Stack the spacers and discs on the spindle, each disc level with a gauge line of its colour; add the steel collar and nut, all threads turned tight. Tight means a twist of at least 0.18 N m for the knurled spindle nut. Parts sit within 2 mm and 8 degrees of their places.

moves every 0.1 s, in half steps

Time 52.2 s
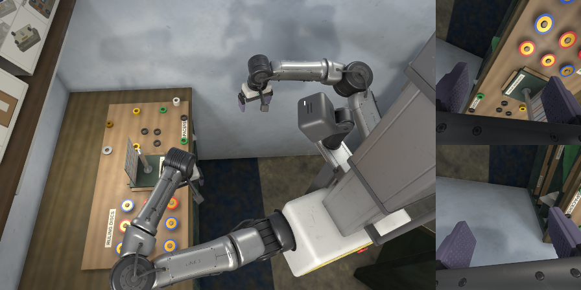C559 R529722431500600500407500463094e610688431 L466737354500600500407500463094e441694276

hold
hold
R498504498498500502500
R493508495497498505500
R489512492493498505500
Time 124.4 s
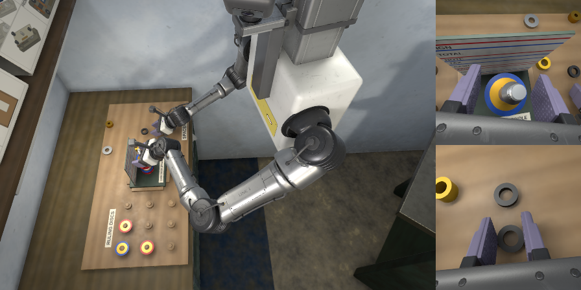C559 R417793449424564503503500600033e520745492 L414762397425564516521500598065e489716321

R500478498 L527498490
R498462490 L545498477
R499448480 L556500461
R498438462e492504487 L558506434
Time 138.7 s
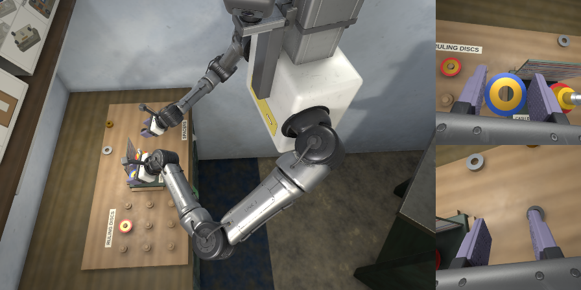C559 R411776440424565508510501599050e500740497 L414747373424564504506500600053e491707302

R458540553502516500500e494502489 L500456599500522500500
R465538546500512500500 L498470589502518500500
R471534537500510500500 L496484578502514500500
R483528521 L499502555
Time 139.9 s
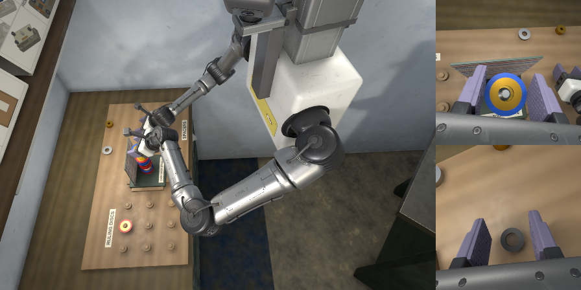C559 R402789451425565516521500598050e498740494 L414745397425564516521500598053e484706316

R502526500 L500528500
R500524500 L500530500
R500516500500500500479 L500530500
R500508500 L500528500
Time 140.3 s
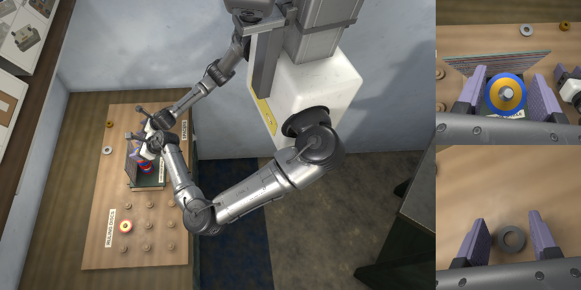C559 R402793451425565516521500598050e498741492 L414751397425564516521500598053e485709318

L500524500500500500512
L502514500
hold
L500500500
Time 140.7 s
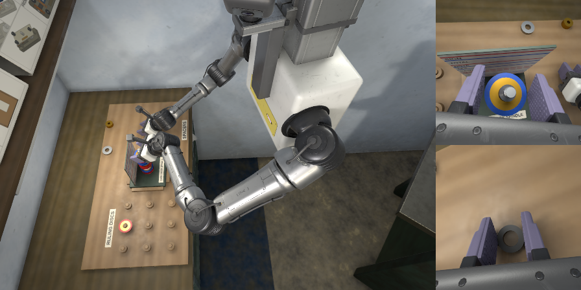C559 R402794451425565516521500598033e498741492 L414754397425564516521500598056e486710318

R500500500500500500494
hold
R500498500 L502500500
R500488500 L512498496
R502474500 L525498490
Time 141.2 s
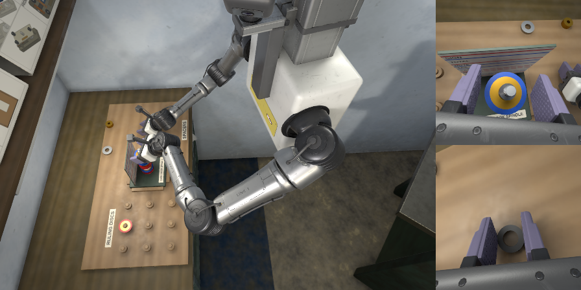C559 R402793451425565516521500598033e498741492 L415753397425564516521500598065e486710318

R508456489500498500500 L543500477
R518442473500492500500 L552506459
R529432453500486500500 L540520431
R535428440500482500500 L518532408500500500504
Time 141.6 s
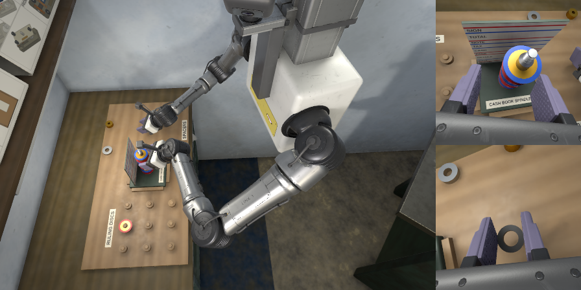C559 R406781445425565512515500599033e499740496 L424755388425564516521500598065e492712307

R535426430500478500500e500500502 L492540400
R531426426500476500500 L472542403500498500500
R524428423500474500500 L459544407500492500500
R520426422498472500500 L451544409500488500500
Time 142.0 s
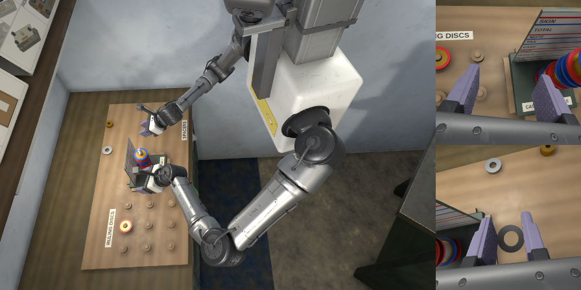C559 R413765430424565499498500600033e497739496 L419764367425564514518500598069e499711296

R513426419498472500500 L447546409500482500500
R509428418500474500500 L443544412500480500500
R503430415500476500500 L442546414500478500500
R497434415500478500500e453500445 L442546418498480500500
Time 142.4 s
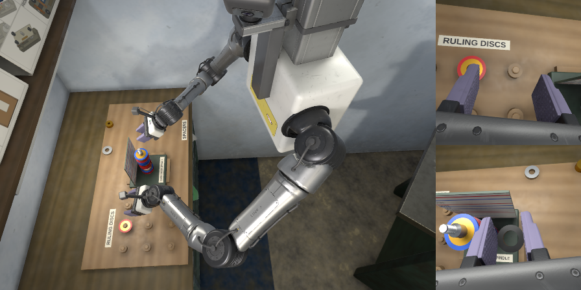C559 R415749412425564484479500598033e487738490 L407774348423564504504499600069e499712297

R492448422500482500500 L450546429498484500500
R493462430500488500500 L459540444500488500500
R494480448500494500500 L472534464500492500500
R499494466 L485526482
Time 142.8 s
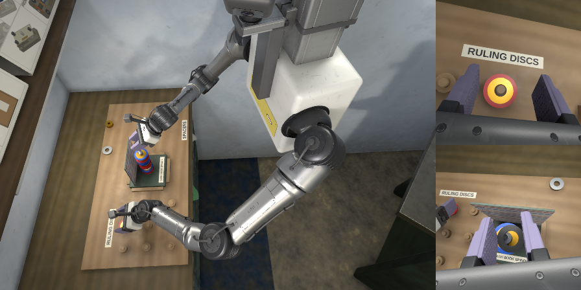C559 R414741398427565477470500595033e480738478 L399782336423564497496500600069e497714303

R501502484 L495516493
hold
hold
hold
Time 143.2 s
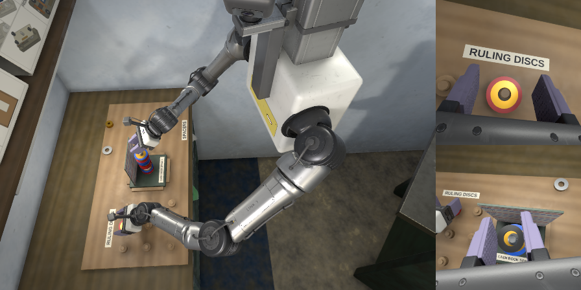C559 R414741395427565477469500595033e479738476 L398785335423564496495500600069e496715304

R500508502 L502506500
R500518502 L500514500
R500526500 L500522502
R500528500 L500524502
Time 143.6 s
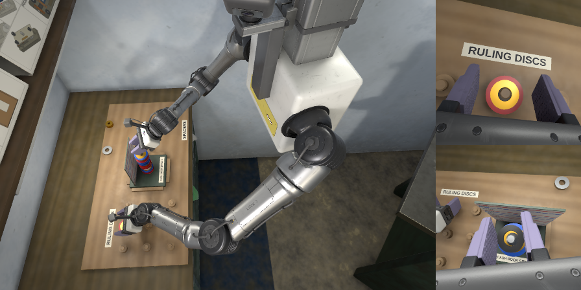C559 R414743395427565477469500595033e480739477 L398787335423564496495500600069e496716306

R502530500 L502522500
R502530500 L500516500500500500479
R500526500 L500510500
R498520500500498500513e512506500
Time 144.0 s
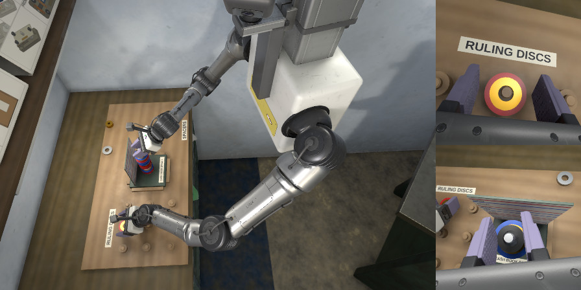C559 R414750395427565477469500595033e482740477 L398791335423564496495500600069e496718309

R500510500e510504500
hold
hold
hold
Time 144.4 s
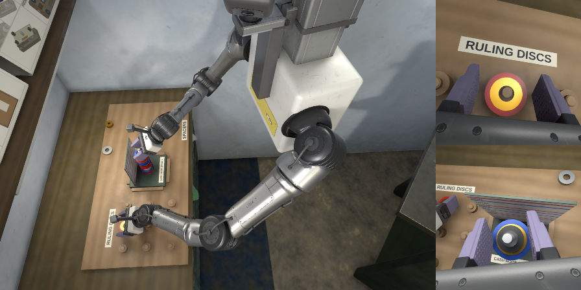C559 R414752395427564476469500595045e483740477 L398791335423564496495500600069e496718309

hold
L500498500
R498488500 L498486500
R496472503 L500472500
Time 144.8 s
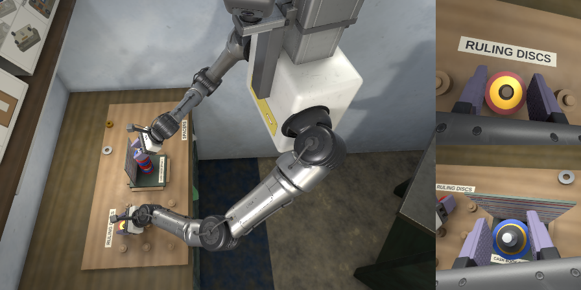C559 R414751395427565476469500595046e483740477 L398790335423564496495500600051e496717308

R489452506 L507454505500500500495
R478440512 L515440516
R450444526 L523430533
R423460541500502500514 L528422548
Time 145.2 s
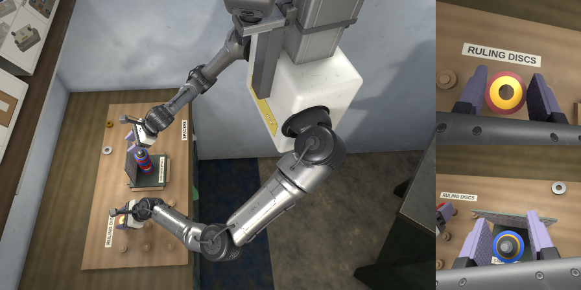C559 R410741397427565476468500595046e477736479 L400780337424564496495500600051e498713300

R410492547e469474521 L530422560
R410522547e481480519 L529426566
R416548546e486486516 L527432571500504500500
R420560545500502500500 L523434577500510500500
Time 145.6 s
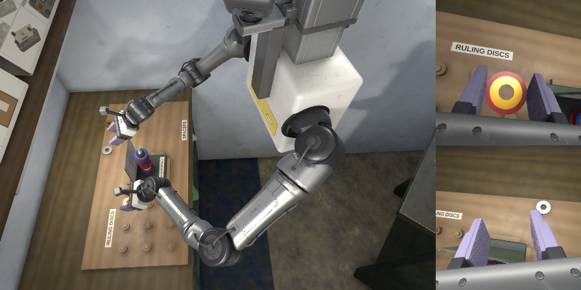C559 R389743408427565477469500595057e471731482 L407762352423564497496500600051e497709297

R425570540498504500500 L519436580500514500500
R429576538498506502500 L517438582500516500500
R437584534500506500500 L514444587502518500500
R443588533500506500500 L512448589500518500500
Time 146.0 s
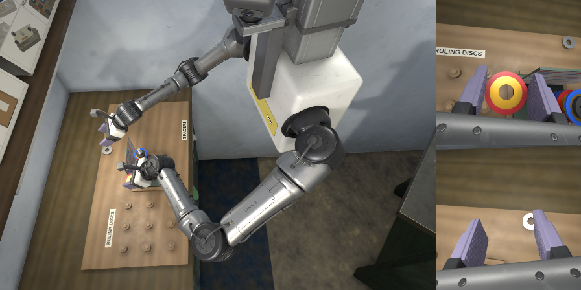C559 R376756415426564479472500596060e468730481 L411750367423564504505500600051e491705300

R446592529500506500500e490504463 L511452593500518500500
R453596526500506500500e490504453 L509458596500516500500
R466590518 L508474586500512500500
R478576514502502502500 L506488574500508500500
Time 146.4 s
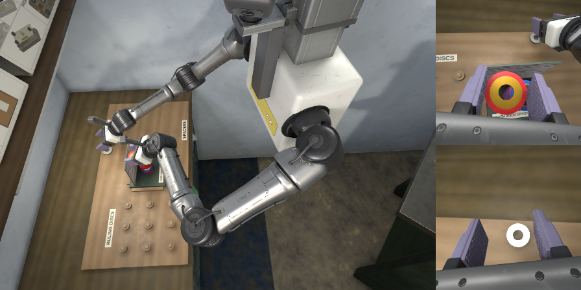C559 R364775421426564482477501597060e465730473 L413741387425564513518500598051e484702310

R489560506 L504504552
R498540500500500500500 L505510530500502500500
R500520498 L502508514
hold
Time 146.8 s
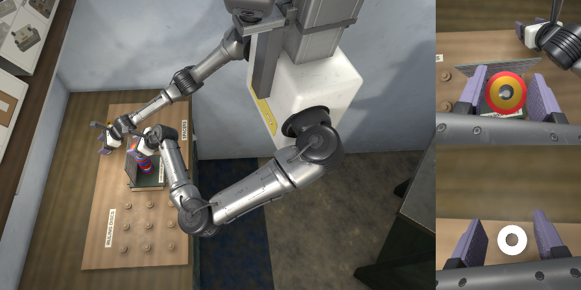C559 R362787423425564482477500597060e464729468 L414742397425564516521500598051e482703316

R500502500 L500500500
hold
hold
hold
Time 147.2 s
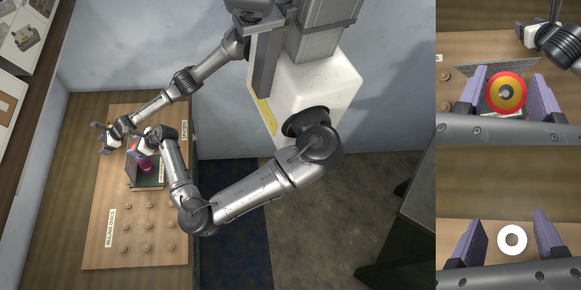C559 R362787423425564482477500597060e464729468 L414742397425564516521500598051e482703316

R502506500 L502510500
R502514498 L504522499
R502522498 L504530499
R500526500 L500532500
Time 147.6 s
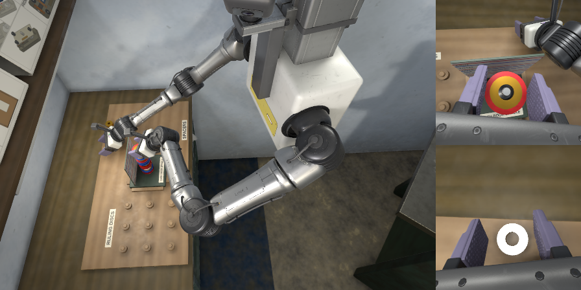C559 R362790422425564482477500597060e464730466 L414746397425564516521501598051e483705316

R500524502 L500530500
R500518500 L500524500
L500514500
R500502500
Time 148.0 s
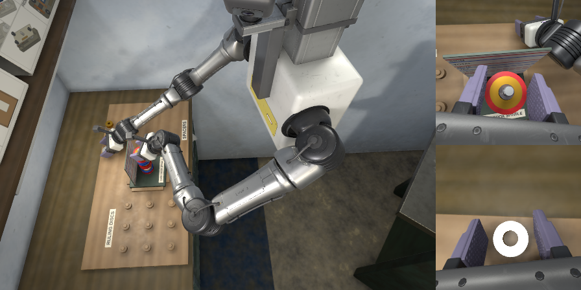C559 R362793423425564482477500597060e464729463 L414751397425564516521500598051e484708317

hold
R500500502500502500479 L500498500500500500514
hold
R500500498500500500500
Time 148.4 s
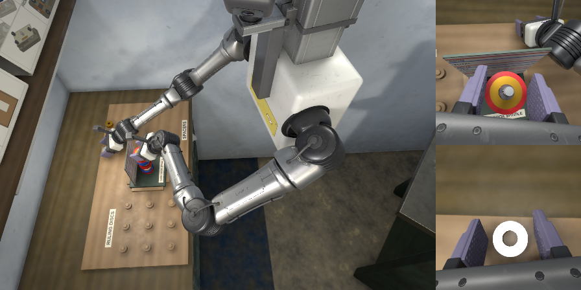C559 R362793423425564483478500598056e464730463 L414751397425564516521500598052e484708317

hold
hold
hold
R500498500 L502500500
R500488500500500500492 L510500496
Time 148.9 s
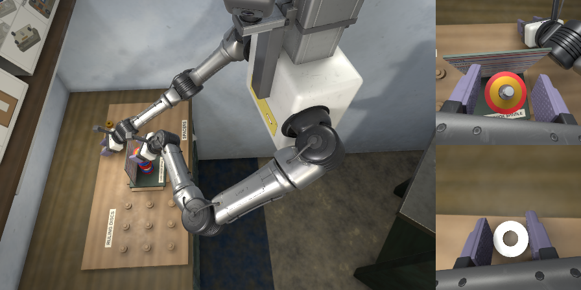C559 R362793423425564483478500597044e464730463 L414751397425564516521500598065e484708317

R500474500 L517498493
R502452500500498500500 L525494482
R506432497500496500500e509502545 L532490471
R515416492500494500500 L533486454
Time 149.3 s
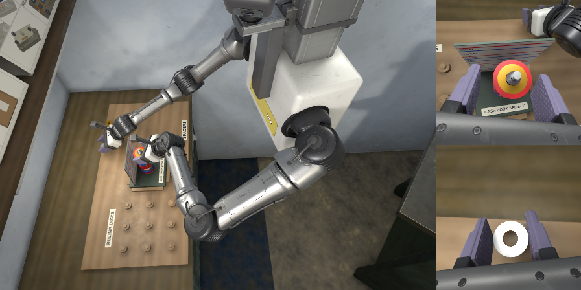C559 R363784422426564482476500597043e465730470 L419749393425564516521500598065e487708312

R526406484500490500500 L532482444
R535402478500490500500 L526482437e530490436
R543406475500490500500 L522482434e534490436
R552412471 L521484432
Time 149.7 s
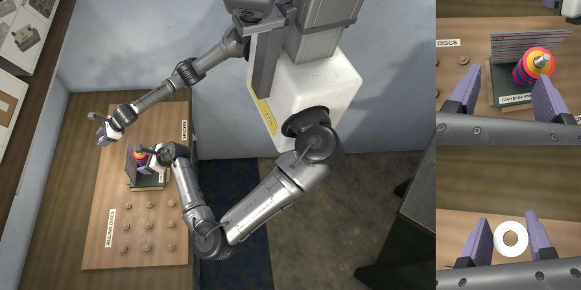C559 R370764418427564477470500595043e467729481 L426746380425564516521500598065e493706299

R558416468 L519484430
R563424466e515508508 L517484430
R569430461 L517486430
R576440457 L519488430
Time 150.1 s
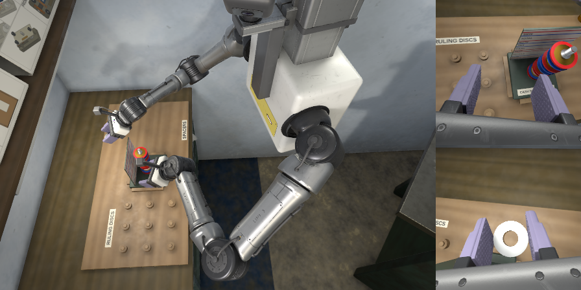C559 R382749412427564476469500595043e470730484 L429742367425564516521500598065e501701286

R582450454 L520490432
R585466452 L521492432
R587478450e526528472 L521496432
R580496455 L518502438
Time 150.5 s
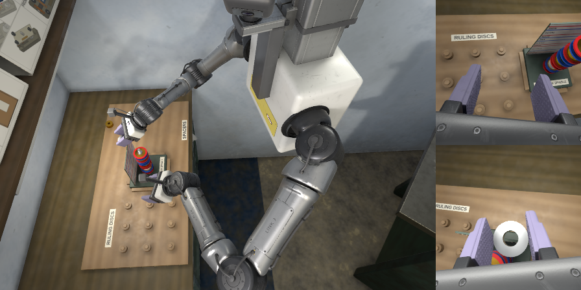C559 R402739402427564476469500595043e474734481 L434740351425564516521500598065e511696274

R569508461 L516506451
R547512474 L511512470
R530510483 L506514485
R513506492 L501510494
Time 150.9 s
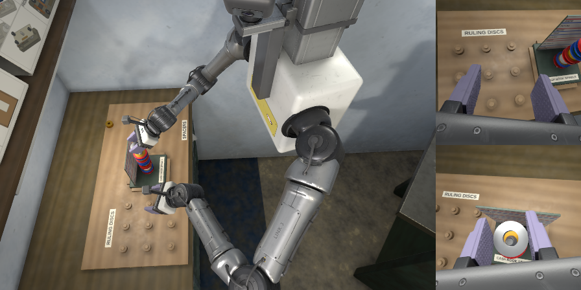C559 R413740396427564476469500595043e478738477 L437742343425564516521500598065e517695270

R504502497
hold
R500500500
R500502500
R500510500
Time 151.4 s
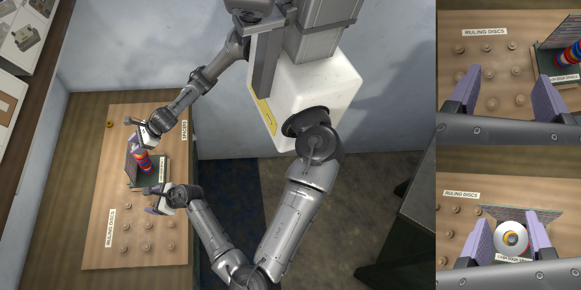C559 R414741395427564476469500595043e479738477 L437743343425564516521500598065e517695270

R500518500
R500524500
R500526500
R500526500
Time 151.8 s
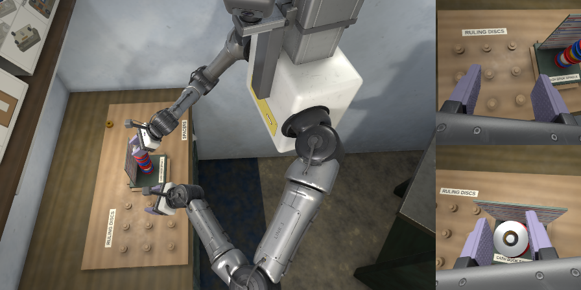C559 R414746395427564476469500595043e480739478 L437743343425564516521500598065e517695270

R500522500500500500512
R502512500
R500506500
hold
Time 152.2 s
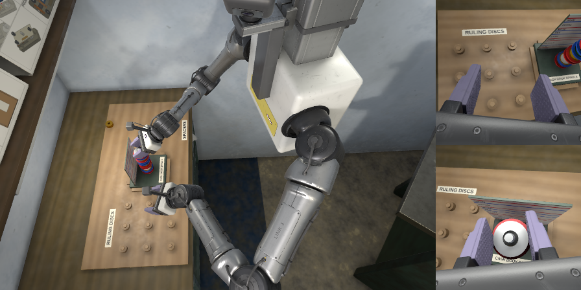C559 R414749395427564476469500595043e481739478 L437743343425564516521500598065e517695270

hold
hold
R502500502
R511496504
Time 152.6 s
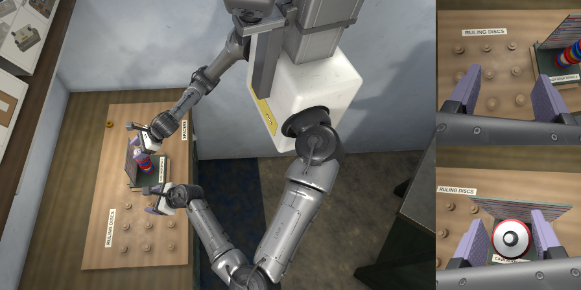C559 R414749395427564476469500595055e481739478 L437743343425564516521500598065e517695270

R522490513
R531488531500502498500e523502527
R531492554501504496500e527500544
R512506577504508489500e519490556
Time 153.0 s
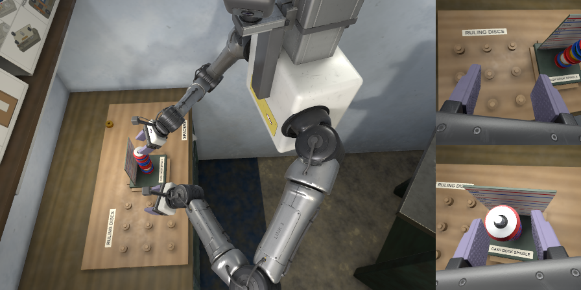C559 R420747402428565477470500595055e485739484 L437743343425564516521500598065e517695270

R489520593505514483494e509482559
R469532598504520477500e500478551
R460538593506522473500e492480540
R455540586506522473500e488482526
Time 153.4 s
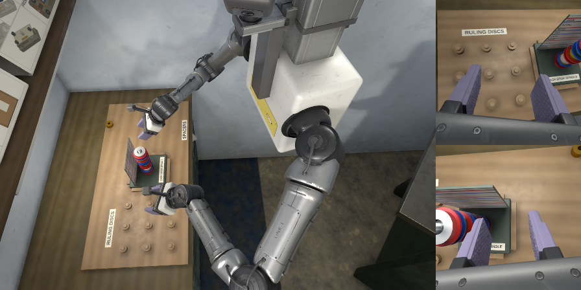C559 R415753422437577489483500598049e486735495 L437743343425564516521500598065e517695270

R454538582503522471500e485484519
R458538580502524471500
R459538575502524471500
R459538573502522471500
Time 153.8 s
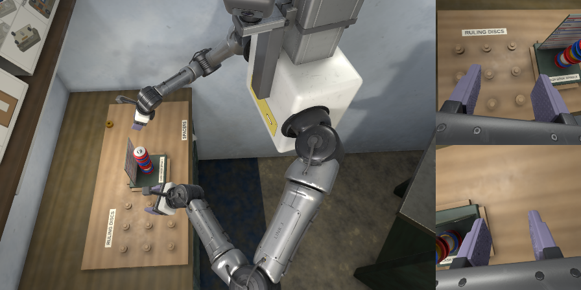C559 R405761439454589499500501600049e482732498 L437743343425564516521500598065e517695270

R459538573500522472500
R461540575498524472500e479490493
R461540575495524470500e476490490
R462544577495522470500e470486489
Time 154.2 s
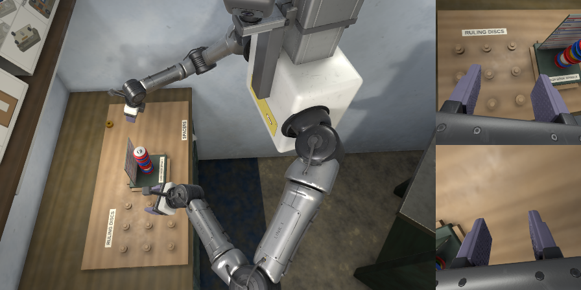C559 R397770455475597504517501599049e477729497 L437743343425564516521500598065e517695270

R458544582496522472500
R461546583494522477500
R463548583493520479500
R469546574495514483500
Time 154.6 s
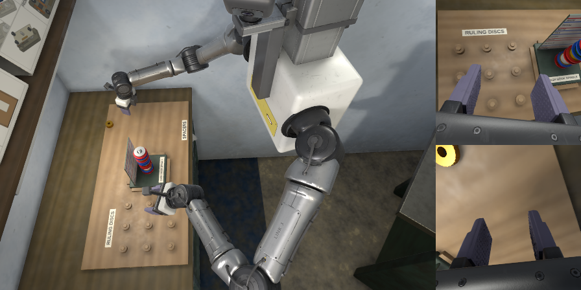C559 R388780472494600501532501595049e469724494 L437743343425564516521500598065e517695270

R477540558496510488500
R486534539499506494500
R492526524
R495514509
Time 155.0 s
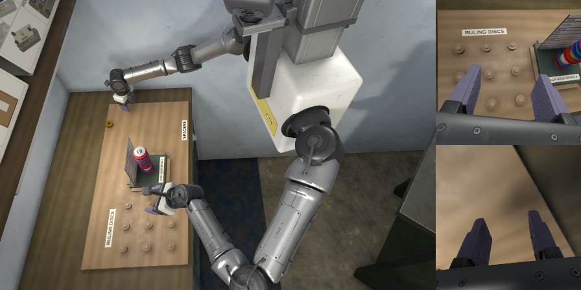C559 R385788482500600500537500593049e463721491 L437743343425564516521500598065e517695270

R498504502
R500500500500500500500
hold
B500499501
R500500500 B501493510
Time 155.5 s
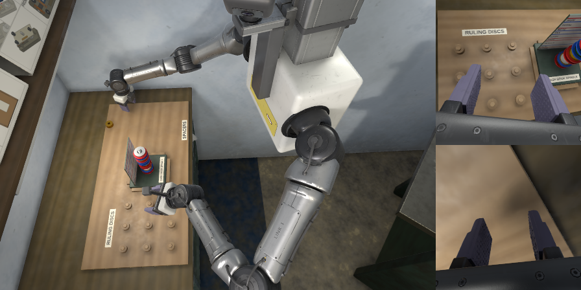C559 R384788482500600500537500593049e463721491 L437743343425564516521500598065e517695270

B501483527
B501471545
B501462557
B500459561
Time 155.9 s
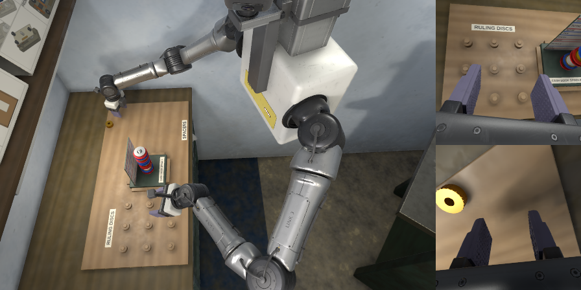C559 R373788472500600500526500597049e450721490 L441743340424564507509500600065e529695277

B498462557
B497470546
B497481529
hold
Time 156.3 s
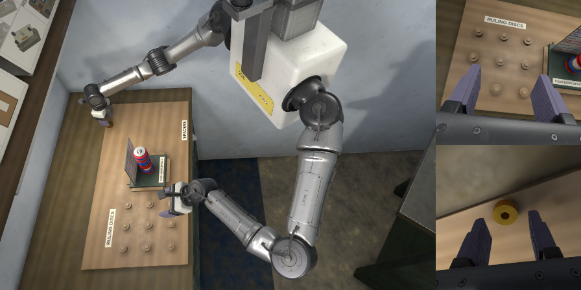C559 R361788460500600500512500599049e435721488 L448743339423564496495500600065e544695289

hold
hold
hold
hold
